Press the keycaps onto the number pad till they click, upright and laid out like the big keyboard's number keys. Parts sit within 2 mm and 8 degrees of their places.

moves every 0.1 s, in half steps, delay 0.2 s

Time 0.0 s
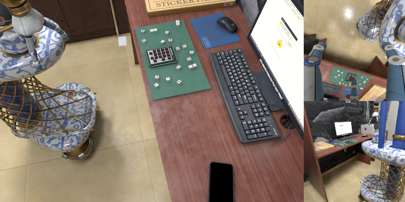C558 R401652393501600500494500600142t500418647i571541647m429541647e332572433

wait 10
Rt500506500i495497500m505497500
R500502500t500512500i490494500m510494500
Rt500511500i490494500m510494500
Rt500509499i491495499m509495499
Rt500506500i491495500m509495500
Rt500505500i490495500m510495500
Rt500506500i490494500m510494500
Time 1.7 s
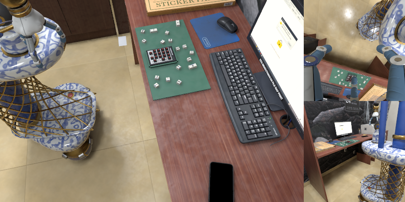C558 R401653393501600500494500600116t500433647i557533647m443533647e332572433

Rt500507500i490494500m510494500
Rt500508500i490494500m510494500 B504500500
Rt500508500i490494499m510494499 B512500500
Rt500508500i490494495m510494495 B522499500
Rt500508500i490494491m510494491 B532499500
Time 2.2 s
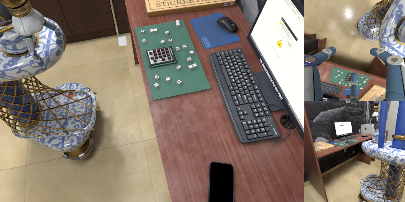C558 R403652394501600500494500600086t500444647i542524647m458524647e334572433

Rt500509500i489494487m511494487 B539498500
Rt500510497i490494490m510494490 B542498500
Rt500512492i490494494m510494494 B542498500
Rt500511489i491495499m509495499 B539499500
Rt500512489i495497500m505497500 B533499500
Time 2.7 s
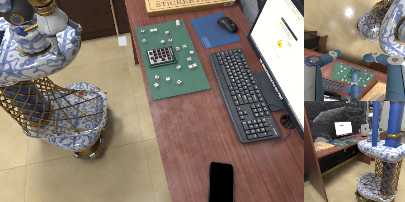C558 R424653394501600500494500600051t500459644i526515633m475515633e355572434

Rt500510493i496498500m504498500 B525499500
Rt500508497i496498500m504498500 B515499500
Rt500506499
Rt500505500i498499500m502499500
Rt500505500
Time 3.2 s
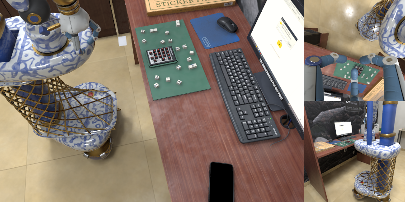C558 R435653394500600500494500600029t500474633i518510633m482511633e366572434

Rt500503499i498499499m502499499
Rt500504498i495497497m505497497
Rt500500499i500500499m500500499
Rt500501501i502501501m498501501
hold
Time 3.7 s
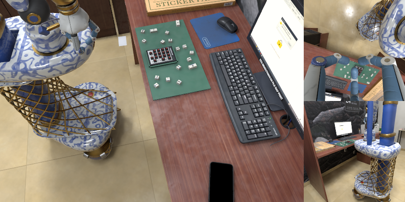C558 R435653394501600500494500600020t500479631i515509631m485509631e366572434

hold
hold
R509502511500510500500
R520504524499524502500
R538508547499544502500
R555510567500562500500
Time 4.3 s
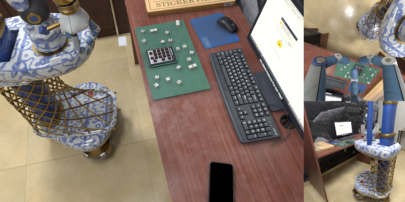C558 R436653396500600500499500600024t500480633i517510633m483510633e367572435

R564514581500574500500
R568516587501578498500
R570518588501580498500
R570518588501582498500
R570520588501582498500
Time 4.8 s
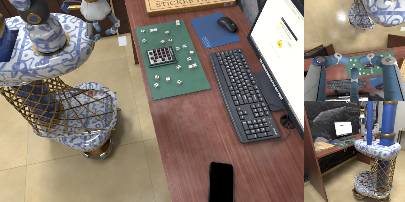C558 R452656415500600499557501582024t500480633i518510633m482510633e379571439

R570522588501582498500
R570524588501582498500
R571526586500580497500
R568528587500580497500
R568528587501582498500
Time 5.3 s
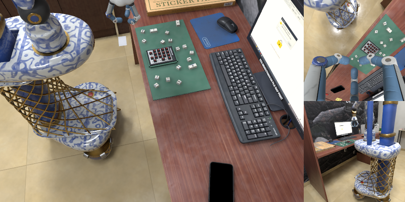C558 R470662438499600500598501520024t500480633i518510633m482510633e396572446

R569530585501582498500
R569534585500582497500
R568538584500582497500e563536560
R566540583501580496500
R566544583501580496500
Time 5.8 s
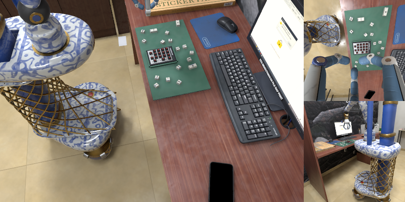C558 R488671461499600499585501447024t500480633i518510633m482510633e415580459

R566548580500580497500
R562554577500578497500
R559560575500570497500
R557566571502552497500
R555574564502532497500
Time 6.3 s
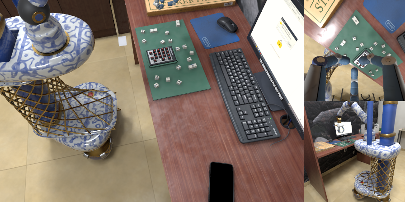C558 R505684482499600499528500404024t500480633i518510633m482510633e431596475

R548584557501516498500
R540592551
R530596537
R522590524
R512568511
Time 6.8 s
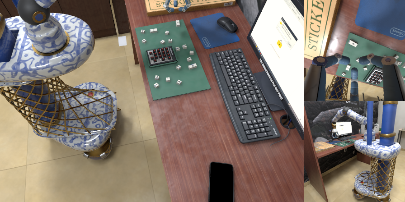C558 R518706498499600500506500400024t500480633i518510633m482510633e444617483

R504544505
R499520502
R500506500
hold
hold
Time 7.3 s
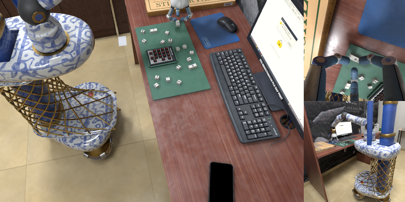C558 R520719500499600500507500400024t500480633i518510633m482510633e447624485

hold
R499508504
R497518508498498499500
R497526508
R496526505
R499520502
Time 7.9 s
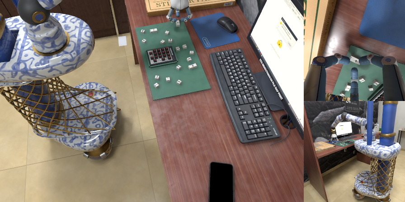C558 R519722502500600500508500400024t500480633i518510633m482510633e447626486

R500512500
R500506500
hold
hold
Rt500503500i497498500m503498500
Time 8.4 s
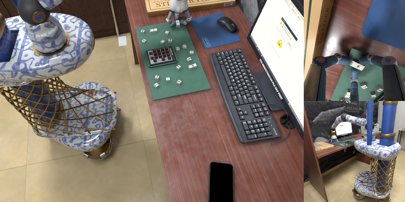C558 R519726502500600499508499400024t500480633i518510633m482510633e448627486

Rt500505500i495497500m505497500
Rt500505500
Rt500505500i495497500m505497500
Rt500499500i498500499m502500499
Rt500501498i495498496m505498496
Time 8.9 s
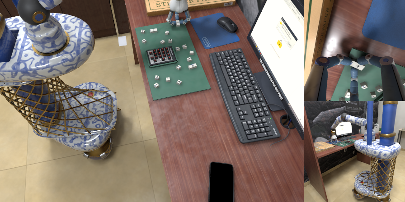C558 R519726502500600499508499400017t500485634i515508634m485508634e448627486

Rt500503496i492496494m508496494
Rt500505497i491496494m509496494
hold
hold
R501492498
R500482497
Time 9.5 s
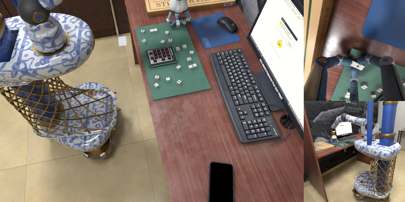C558 R519726502500600499508499400017t500484632i515508633m485507633e448627486

R495464486500490500500
R490450470500476500500
R482456440502454501500
R472472416502434501500
R467488399500422500500
